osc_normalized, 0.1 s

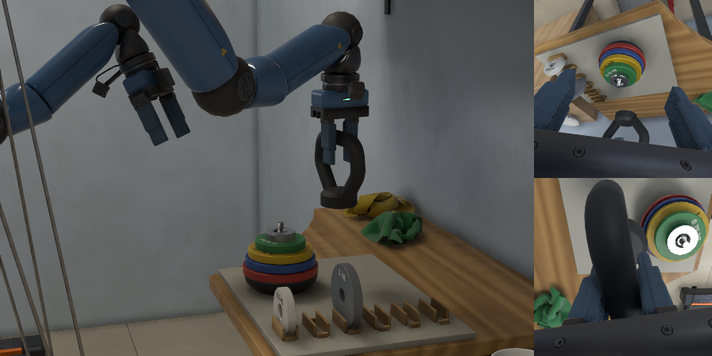R 623 -166 258, 0 0 -100, -94 35 0, 31. L 440 92 294, 17 -41 -90, 89 45 -3, 94. Base. Camera -609 -1187 580, 70 68 -22, 70 -72 -1

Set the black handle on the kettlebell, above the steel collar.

[-0.077, 0.070, -0.009, -0.001, 0.001, 0.107, 1.00, 0.000, 0.000, 0.000, 0.000, 0.000, 0.000, -1.00, 0.000, 0.000, 0.000]
